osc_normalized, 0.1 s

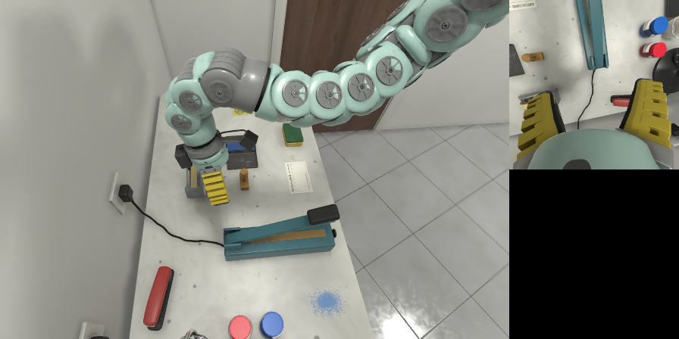R 474 266 308, -26 -4 -97, -70 70 16, 77. Camera 241 464 797, 33 -45 -83, -78 -63 3

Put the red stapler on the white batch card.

[-0.005, 0.067, 0.036, 0.005, 0.056, -0.176, -0.74]
